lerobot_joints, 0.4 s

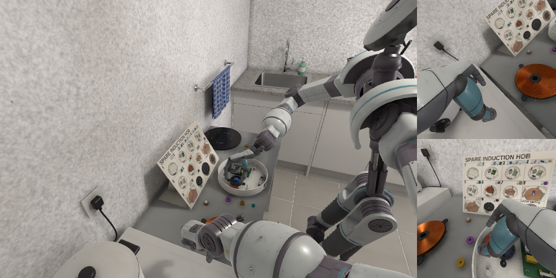R joints 59 44 -88 121 8 -52 111, 525 43 872, 2 57 -82, 100 -3 1, 37, tips 21 19 153, 21 97 155, 9 55 93. L joints 28 93 -44 115 71 -27 14, 522 501 955, 1 0 -100, -95 31 -1, 50, tips 21 -10 153, 21 -106 155, 8 -54 93. Torso joints 551. Base. Camera 301 879 1702, 33 -76 -56, -93 -37 -4
{"right_j1.pos": 59.4, "right_j2.pos": 44.1, "right_j3.pos": -88.1, "right_j4.pos": 121.4, "right_j5.pos": 7.8, "right_j6.pos": -51.9, "right_j7.pos": 110.7, "right_grip.pos": 31, "right_thumb_x.pos": 21.5, "right_thumb_y.pos": 18.7, "right_thumb_z.pos": 153.4, "right_index_x.pos": 21.5, "right_index_y.pos": 97.2, "right_index_z.pos": 154.9, "right_middle_x.pos": 8.9, "right_middle_y.pos": 54.5, "right_middle_z.pos": 92.5, "left_j1.pos": 28.3, "left_j2.pos": 93.2, "left_j3.pos": -44.3, "left_j4.pos": 114.6, "left_j5.pos": 71.4, "left_j6.pos": -27.5, "left_j7.pos": 14.2, "left_grip.pos": 42, "left_thumb_x.pos": 21.2, "left_thumb_y.pos": -10.1, "left_thumb_z.pos": 153.0, "left_index_x.pos": 21.0, "left_index_y.pos": -105.9, "left_index_z.pos": 154.5, "left_middle_x.pos": 8.4, "left_middle_y.pos": -54.4, "left_middle_z.pos": 92.6, "t1.pos": 550.7, "forward.pos": 0.0, "left.pos": 0.0, "turn_left.pos": 0.0}

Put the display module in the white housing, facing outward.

{"right_j1.pos": 62.5, "right_j2.pos": 48.7, "right_j3.pos": -90.0, "right_j4.pos": 121.8, "right_j5.pos": 12.6, "right_j6.pos": -45.5, "right_j7.pos": 104.9, "right_grip.pos": 39, "right_thumb_x.pos": 21.5, "right_thumb_y.pos": 11.7, "right_thumb_z.pos": 153.4, "right_index_x.pos": 21.5, "right_index_y.pos": 104.2, "right_index_z.pos": 154.9, "right_middle_x.pos": 8.9, "right_middle_y.pos": 54.5, "right_middle_z.pos": 92.6, "left_j1.pos": 28.4, "left_j2.pos": 93.3, "left_j3.pos": -44.3, "left_j4.pos": 114.8, "left_j5.pos": 71.2, "left_j6.pos": -27.5, "left_j7.pos": 14.5, "left_grip.pos": 41, "left_thumb_x.pos": 21.2, "left_thumb_y.pos": -10.4, "left_thumb_z.pos": 153.0, "left_index_x.pos": 21.0, "left_index_y.pos": -106.1, "left_index_z.pos": 154.5, "left_middle_x.pos": 8.4, "left_middle_y.pos": -54.0, "left_middle_z.pos": 91.8, "t1.pos": 550.5, "forward.pos": 0.0, "left.pos": -0.1, "turn_left.pos": 0.0}
